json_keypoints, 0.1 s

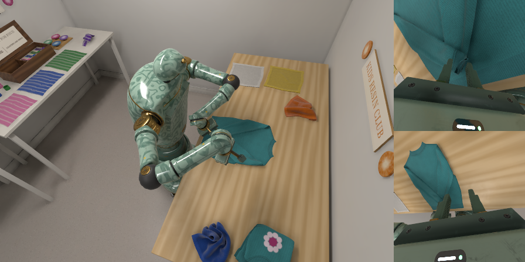R 509 -248 1035, 8 29 -95, -8 -95 -29, 42. L 374 -4 840, 40 31 -86, -67 -54 -51, 32. Base. Camera 612 -736 1894, -27 54 -80, 94 34 -8
{"right": {"points": [499.2, -282.5, 1149.1, 511.5, -218.3, 1043.7, 506.5, -277.9, 1025.4]}, "left": {"points": [326.0, -41.7, 943.6, 356.5, -17.9, 827.1, 391.2, 10.0, 853.3]}, "base": [0.0, 0.0, 0.000]}

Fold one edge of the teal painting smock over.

{"right": {"points": [499.3, -282.1, 1149.2, 511.6, -217.9, 1043.7, 506.6, -277.5, 1025.5]}, "left": {"points": [332.8, -41.5, 966.0, 355.8, -20.1, 847.4, 388.8, 12.0, 870.8]}, "base": [0.1, -0.2, 0.000]}
